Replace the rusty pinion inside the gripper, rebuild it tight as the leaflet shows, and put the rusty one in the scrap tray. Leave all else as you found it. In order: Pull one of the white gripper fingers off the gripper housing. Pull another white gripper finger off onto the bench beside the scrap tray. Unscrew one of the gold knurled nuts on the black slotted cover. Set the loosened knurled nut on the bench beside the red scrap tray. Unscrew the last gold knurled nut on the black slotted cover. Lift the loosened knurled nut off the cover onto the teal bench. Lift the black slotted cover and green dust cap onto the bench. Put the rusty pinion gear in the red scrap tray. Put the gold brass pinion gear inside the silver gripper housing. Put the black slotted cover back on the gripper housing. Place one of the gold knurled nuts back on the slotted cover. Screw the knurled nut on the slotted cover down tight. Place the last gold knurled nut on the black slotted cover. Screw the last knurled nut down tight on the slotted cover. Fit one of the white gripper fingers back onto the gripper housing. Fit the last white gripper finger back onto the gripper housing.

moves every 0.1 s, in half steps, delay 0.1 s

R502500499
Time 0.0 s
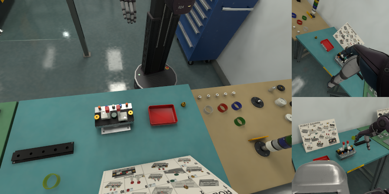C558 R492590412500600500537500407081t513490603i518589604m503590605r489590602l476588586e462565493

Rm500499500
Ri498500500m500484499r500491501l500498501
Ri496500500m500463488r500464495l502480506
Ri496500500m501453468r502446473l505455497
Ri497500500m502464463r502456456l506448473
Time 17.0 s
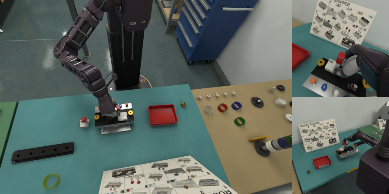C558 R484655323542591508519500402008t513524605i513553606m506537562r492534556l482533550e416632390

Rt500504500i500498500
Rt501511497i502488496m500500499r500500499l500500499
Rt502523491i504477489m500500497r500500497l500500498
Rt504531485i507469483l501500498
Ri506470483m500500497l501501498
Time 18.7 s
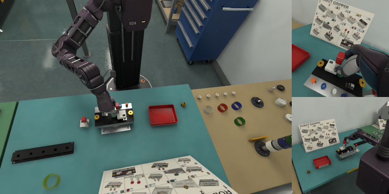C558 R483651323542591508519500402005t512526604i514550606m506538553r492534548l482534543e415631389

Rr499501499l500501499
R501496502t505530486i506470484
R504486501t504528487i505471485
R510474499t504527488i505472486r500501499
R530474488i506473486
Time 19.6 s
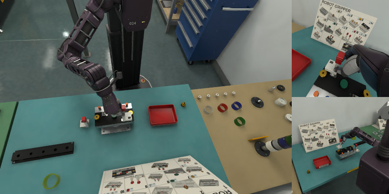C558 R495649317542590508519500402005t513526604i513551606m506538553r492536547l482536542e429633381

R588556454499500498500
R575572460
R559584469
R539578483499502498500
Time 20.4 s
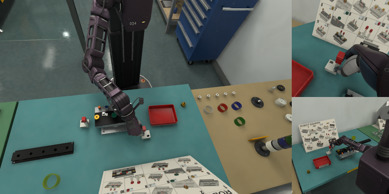C558 R514673306544590509519501402005t513526604i513551606m506538553r492536547l482536542e450639379

R501504504498500501500
hold
hold
hold
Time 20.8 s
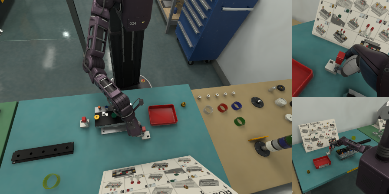C558 R514674306543590508519500402006t513526604i513551606m506538553r492536547l482536542e450640379

Rt501513496i502486495
R501498502t499500500i500499500
Rt500498500i500502500
Rt500496500i500504500
Rt500493499i500508499m500500502r500500501l500499501
Rt500494500m500501503r500498505l501498503
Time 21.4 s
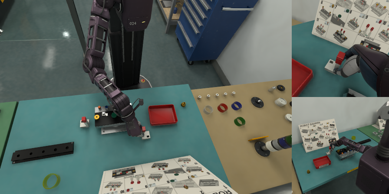C558 R514674306543590508519500402012t513522604i513555606m506538553r492536547l482535543e450640379

Rt500498500i500504500m500500504r500499504l500499503
Rm500500505r500498504l500499505
Rr500499504l500499504
Rm499499504r500500504
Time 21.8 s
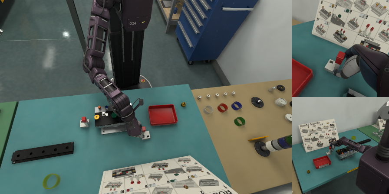C558 R514674306543590508519500402017t513519604i513559606m506538559r492533552l482533548e450640379

R498490501m499499503l501499502
R491476499
R480460498r500500501l500500501
R468446500
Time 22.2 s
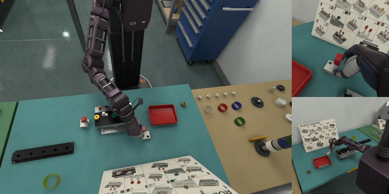C558 R512670305543590508519500402016t513519604i513559606m505537562r492534555l482532550e448638378

R468446505499500503500
R472458511498500507500
R475470525497500516500
R474474541496500527500
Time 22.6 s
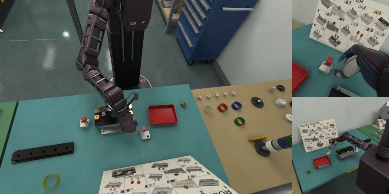C558 R506662307539592507518499402016t513519604i513559606m505537562r492534555l482533550e442636378

R469474553495500535500e458476500
R466476562494500540500e449460494
R466480562494500538500e451454491
R472486554493498536500e460452488
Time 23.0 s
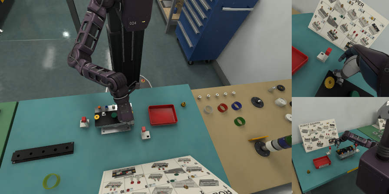C558 R499657318515599502518500402016t513519604i513559606m505537562r492534555l482533550e433630377

R479496543495498529500e470454487
R483508531498500520500e477466493
R488520521501500510500e485482499
R496530512e489490499
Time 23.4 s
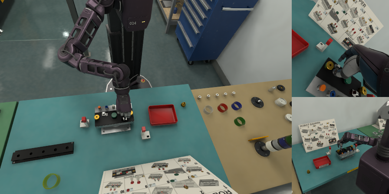C558 R494658324501600500518500402016t513519604i513559606m505537562r492534555l482533550e428623376

R499528504e493490498
R501516502500500500500
hold
hold
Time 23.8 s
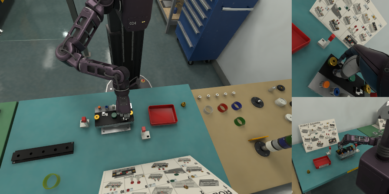C558 R494662325500600500519500402016t513519604i513559606m505537562r492534555l482533550e427622376

hold
R499498515e490492501
R503498527e487486500
R531498530e512482485
R560500520e541480471
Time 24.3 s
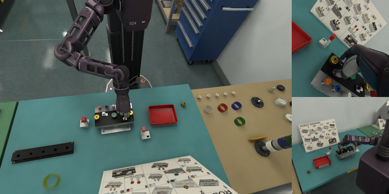C558 R494662328500600500519500402016t513519604i513560606m505537562r492534555l482533550e427620375

R561500488e548472467
R538498462i502491499e535466473
R482496458e492472494
R439496476i500499500e452480514
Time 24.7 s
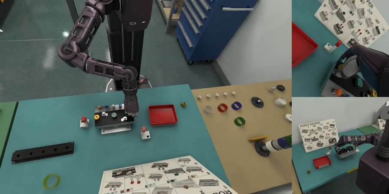C558 R503662324500600500519500402016t513519604i513559605m505537562r492534555l482533550e433614370

R439498514e444488521
R463500542t491506500
R520500546t495505499
R562500528t499502500e542496480
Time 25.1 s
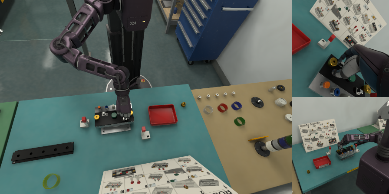C558 R494662327500600500519500402016t513519605i513559606m505537562r492534555l482533550e426613373

R564498489e553476469
R536498463i502491499e537472477
R479496456e494476496
R439498476i499499500
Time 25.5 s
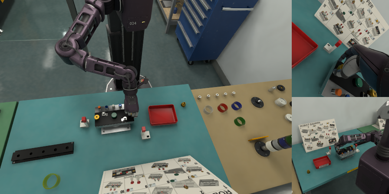C558 R503662324500600500519500402015t512520605i513559605m505537562r492534555l482533550e433609368

R439498514
R462500542t491505499
R520500546t494505499
R562498528t498501500i500499500
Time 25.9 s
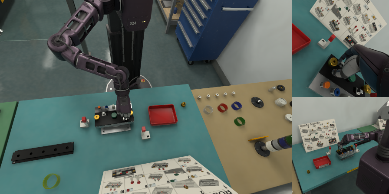C558 R494662327500600500518500402016t513519605i512559606m505537562r492534555l482533550e426609371

R564498489t499500500
R538500462t501500500i502491499
R480498458i501496499
R439498476i500499500
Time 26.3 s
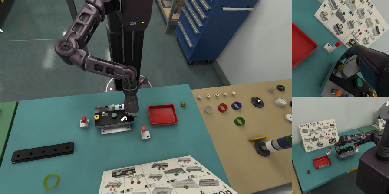C558 R503662324500600501519501402015t512520605i513559605m505537562r492534555l482533550e433610369

R437498515e446486520
R463498542t491506499
R520500546t495505499
R562500528t499501500
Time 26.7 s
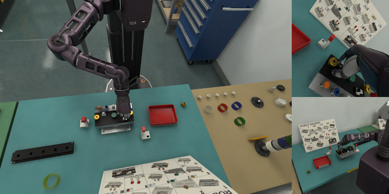C558 R494662327500600500518500402016t513519604i513559606m505537562r492534555l482533550e426609371

R562498490
R538500462i502491499
R482498458i501496499
R439498476i500499500
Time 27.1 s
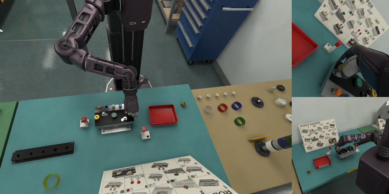C558 R503662324500600501519501402016t513520605i513559605m505537562r492534555l482533550e433610369

R439498514
R463498542t491506499e461490515
R520500546t495505499
R560498528t499502500
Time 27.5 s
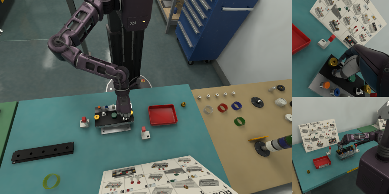C558 R494662327500600500518500402016t513519605i513559606m505537562r492534555l482533550e426609371

R562498490
R538500462i502492499
R482498458
R442498477t500499500
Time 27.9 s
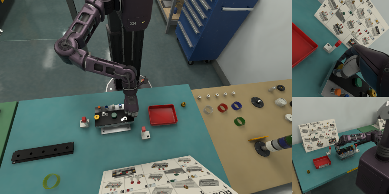C558 R503662324500600501519501402015t513520605i513559606m505537562r492534555l482533550e433610369

R437498515
R461500541t491505499
R520500546t494506499e504500499
R562498528t499502500e544494479
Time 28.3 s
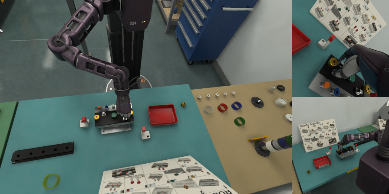C558 R494662327500600500518500402016t513519605i513559605m505537562r492534555l482533550e426609371

R564498491i500499500e554486473
R538500462i502492499e538486481
R479498456
R439498476i500499500
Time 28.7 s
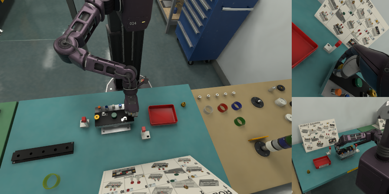C558 R503662324500600500519500402015t512520605i513559605m505537562r492534555l482533550e433607368

R437496515
R462498542t491505499
R520500546t494505499
R562500528t498501499
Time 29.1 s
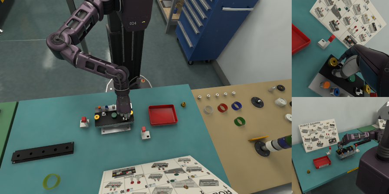C558 R494662327500600500518500402016t514519605i513559605m505537562r492534555l482533550e426607371

R564498489t499500500
R538498464i502492499
R480498458e492488501
R439498476i500499500
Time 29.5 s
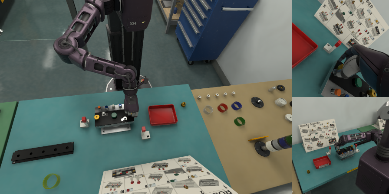C558 R503662324500600500519500402016t512520604i513559605m505537562r492534555l482533550e433607368

R439498514
R463500542t491506499
R520500546t496505499
R562500528
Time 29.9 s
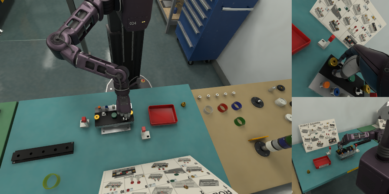C558 R494662327500600500519500402016t513519604i513559605m505537562r492534555l482533550e426607371

R564498489t500501500
R538500462t501500500i502491499
R479498456i500496499e492488501
R440498478i500499500
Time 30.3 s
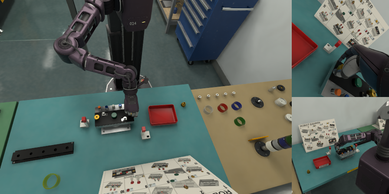C558 R503662324500600500519500402015t513520604i513559605m505537562r492534555l482533550e433607368

R439498514t497501500
R463500542t491505500
R520500546t494505499
R560498528t498502500
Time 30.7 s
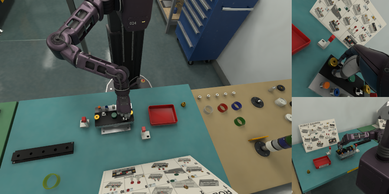C558 R494662327500600500519500402016t514519605i513559605m505537562r492534555l482533550e426607371

R564498489t499500500
R538498462i502491499
R482498458i501496500
R441498476i500499500e456486515
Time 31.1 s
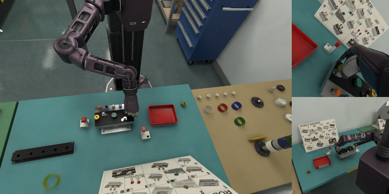C558 R503662324500600500519500402015t512520605i513559605m505537562r492534555l482533550e433608368

R441498501
R461500515t491506499
R489500518t494507499
Rt499502500
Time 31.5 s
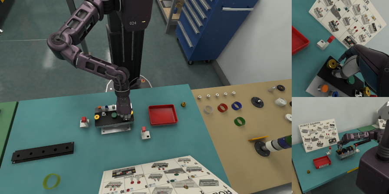C558 R494662324500600500519500402016t513519605i513559605m505537562r492534555l482533550e426606371

hold
hold
R499500503
R499500509
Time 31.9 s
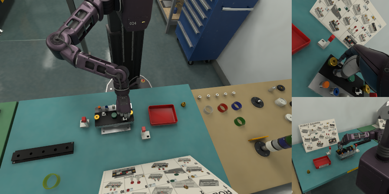C558 R494661325500600500519500402015t512520605i513559605m505537562r492534555l482533550e426606371

R497500522
R517498530
R549498528
R563498504
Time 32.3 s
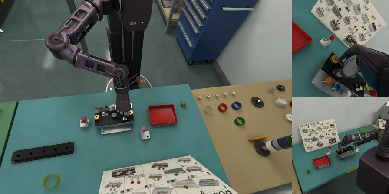C558 R495662328500600500518500402016t512520605i512561606m505537562r492534555l482533550e428607370

R554500473
R509498457i501492499
R456498462i500498500e470488510
R435498495e446488520
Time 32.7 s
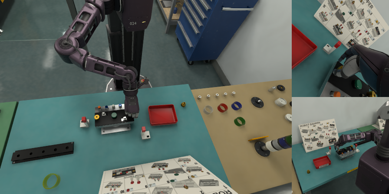C558 R502662323500600501519501402017t515518605i513559605m505537562r492534555l482533550e432607368

R447500531e450494521
R492500545t492508499e482500508
R546500542t498503499e528506489
R566498509t500501500
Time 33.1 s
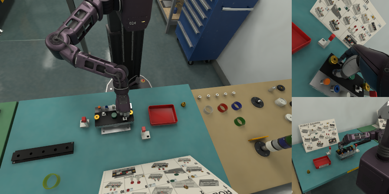C558 R495662328500600500518500402016t512520605i512560606m505537562r492534555l482533550e428607370

R556498473
R509498457t501499500i501492499
R456498462i500498500
R435498496
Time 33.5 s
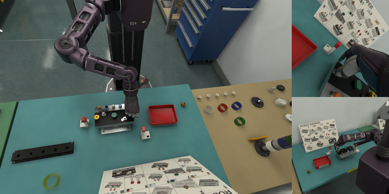C558 R502662323500600501519501402016t515519605i513559605m505537562r492534555l482533550e432607368

R447500531t493503500
R490500546t491508499
R545500540t497503499e528504489
R566498509t500501500e552504478
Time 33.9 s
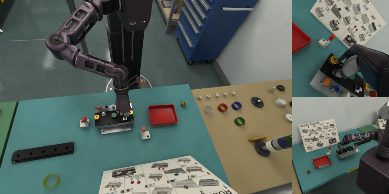C558 R495662328500600500518500402016t512520605i512560606m505537562r492534555l482533550e428607370

R557498475i502494499e550498479
R509498457
R454498463
R435498495
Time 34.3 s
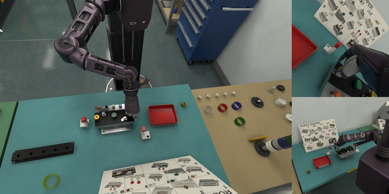C558 R502662323500600501519501402016t515519605i513559605m505537562r492534555l482533550e432607368

R447500531t492503499i499500500
R490500546t490508499
R545500540t497503499
R566498509t500501500
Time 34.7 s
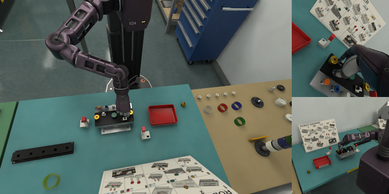C558 R495662328500600500518500402016t512520604i512560605m505537562r492534555l482533550e428607370

R557498475t501499500
R508498455t501499500i501494499e515492493
R454498463i501498500e473484507
R437498488i500499500e449490519
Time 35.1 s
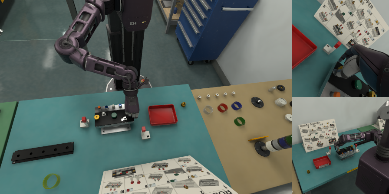C558 R502661323500600501519501402016t514519605i513559605m505537562r492534555l482533550e432606368

R451500512e456498519
R486502520t491507499e484500508
R523504520t498502500
R534500514
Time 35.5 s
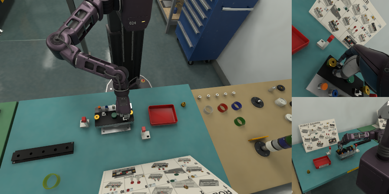C558 R495662325500600500519500402015t512520604i513559605m505537562r492534555l482533550e428606370

R522500508
R506500504
hold
hold
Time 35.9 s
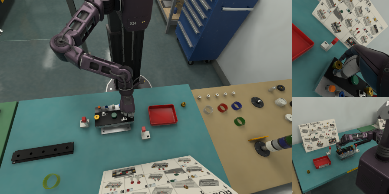C558 R498662326500600500519500402015t512520605i513559605m505537562r492534555l482533550e430607369

Rt501505500i500495500
R501498502500498500500
R501498502500494500500t500505500i500494500
R501498502500488500500t500502499i500496499
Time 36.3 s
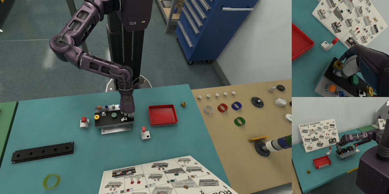C558 R498662326500600500520500402012t513522605i513557606m505537562r492534555l482533550e429607369

R501496502500480500500t500508497i501491497m500500499r500500499l501500499
R501496502498476501500t501514496i502486496m500500497r500500497l501500498
R501494502498476501500t501516495i502486495
R501492504500478500500m500500497l501500498
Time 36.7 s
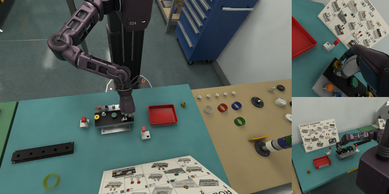C558 R498661326500600500533500405010t512523604i513555605m505537560r492534554l482533549e427606370

Ri502486496m500500497r500500498l501500498
R501496502499494498500r500500498
Rm500500497r500500498l500500498
Rt502514496i503485495r500500498l500500498
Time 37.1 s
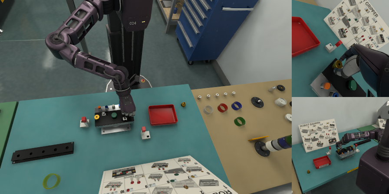C558 R498661326500600500540500408010t512524604i512555605m505537557r492534551l483533547e426606371

hold
R503492501m500500498r500500498l500500498
R503480503
R511476507501504502500
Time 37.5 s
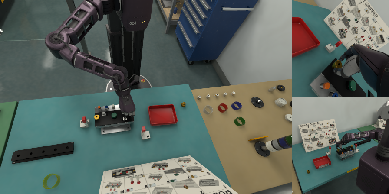C558 R498660326501600500540500408010t513524604i514555605m505537554r492534549l482533544e426605371

R522482516501508502500m500501499r500501499l500501499
R541494528500514500500
R560506539500520500500e554508480
R566520545500524500500e568500475
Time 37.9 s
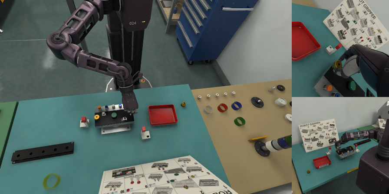C558 R504657329500600500534500406010t513524604i514555605m505538553r492534548l482534543e432606368

R562532540500526500500r499501499l500501500e572494476
R546550531500520500500e566496482
R530572521e554512490
R517580513500504500500e535528499
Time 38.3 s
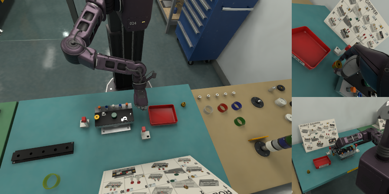C558 R515666336500600500519500402010t513524604i514555605m505538553r491535547l482535543e445606364

R509572508e522534503
R504552505
R501534504
R501518502
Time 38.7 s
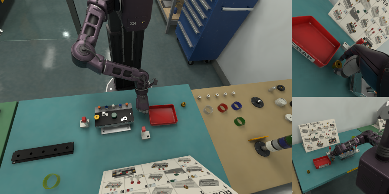C558 R517679337500600501518501402010t513524604i514555605m505538553r491535547l482535543e448611365

R501506502
hold
hold
hold
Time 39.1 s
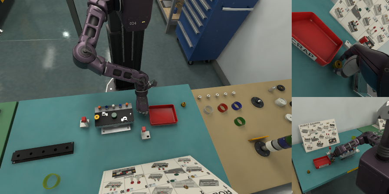C558 R517681337500600500518500402010t513524604i514555605m505538553r491535547l482535543e448612365

Rt501507498i500492498
Rt499500500i500499500
Rt500498500i500502500
Rt500498500i501503500
hold
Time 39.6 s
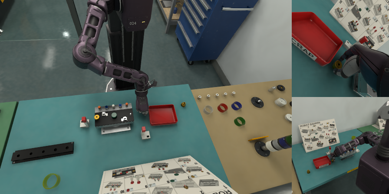C558 R516681337500600500518500402013t512521604i513557606m505538553r491535547l482535543e448612365

hold
hold
hold
R501490502
